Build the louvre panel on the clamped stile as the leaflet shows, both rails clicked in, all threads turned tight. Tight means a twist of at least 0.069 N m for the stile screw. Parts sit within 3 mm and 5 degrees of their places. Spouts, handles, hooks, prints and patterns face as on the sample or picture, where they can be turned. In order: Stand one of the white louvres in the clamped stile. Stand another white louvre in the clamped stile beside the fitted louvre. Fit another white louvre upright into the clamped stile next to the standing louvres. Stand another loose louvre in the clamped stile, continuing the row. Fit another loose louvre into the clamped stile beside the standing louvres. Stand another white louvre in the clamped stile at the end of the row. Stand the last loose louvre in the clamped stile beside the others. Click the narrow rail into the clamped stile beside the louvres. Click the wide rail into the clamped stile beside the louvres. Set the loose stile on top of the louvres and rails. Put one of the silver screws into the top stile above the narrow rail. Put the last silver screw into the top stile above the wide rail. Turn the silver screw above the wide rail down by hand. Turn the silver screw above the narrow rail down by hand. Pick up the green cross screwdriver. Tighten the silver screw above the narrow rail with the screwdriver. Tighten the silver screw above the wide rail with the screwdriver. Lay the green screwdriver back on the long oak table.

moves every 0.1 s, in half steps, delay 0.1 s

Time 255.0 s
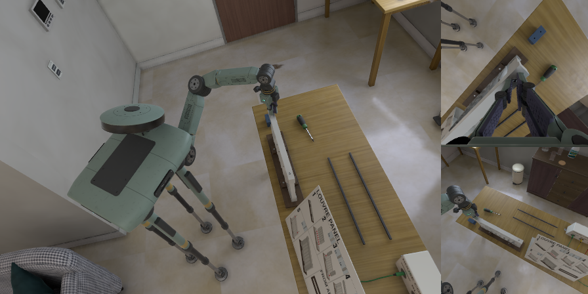C552 R496776494500600500564500577008e412735520

hold
hold
hold
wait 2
R497500500500550500500e507520512
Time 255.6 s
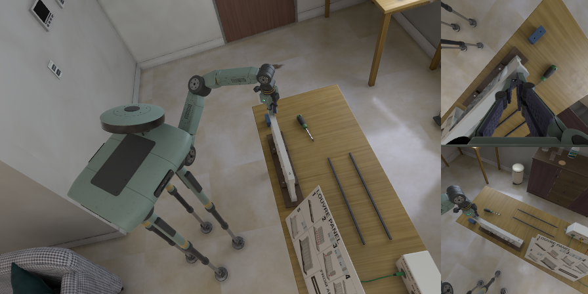C552 R496776494500600500564500577007e412735520

R495500497500598500500
R495500497500612500500
R493500498500614500500
R493500501500614500500
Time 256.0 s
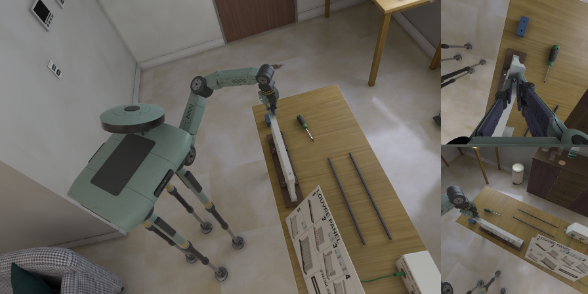C552 R495776493500600500596500528007e414741523

R494500502500616500500
R494500502500614500500e513538513
R495502504500612500500
R497502505500618500500e498508504
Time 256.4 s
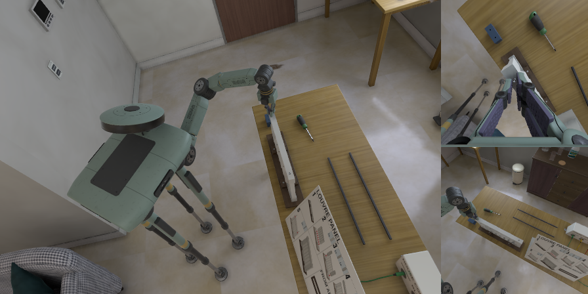C552 R493776494500600500577500436007e416750527

R497502505500616500500
R498502507500614500500e498498501
R499502508501616502500e498498501
R501502507500618500500e498498501
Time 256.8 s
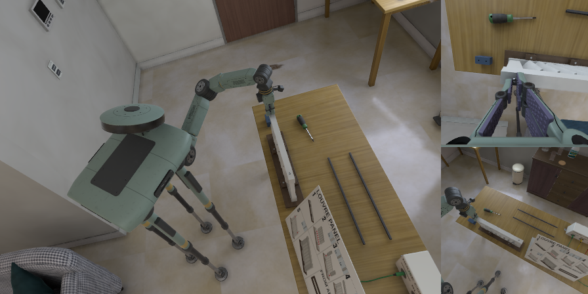C552 R493776495500600500499500400007e416749527

R502502506500614500500e497498500
R504502505501614502500
R504502505501618502500e502498499
R505502503500616500500
